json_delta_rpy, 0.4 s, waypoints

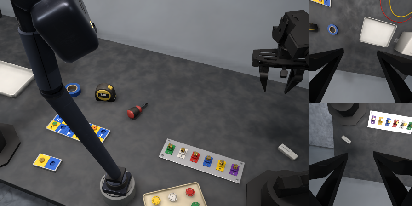R 250 -391 1067, -5 -5 -100, -4 100 -4, 50. L 397 470 1094, -3 0 -100, 0 100 0, 66. Camera -452 -210 1686, 68 15 -72, 21 -98 0

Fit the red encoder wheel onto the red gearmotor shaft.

{"right": {"position": {"x": -85.2, "y": 82.3, "z": -65.2}, "rotation": {"roll": 2.0, "pitch": 6.7, "yaw": 2.0}}}
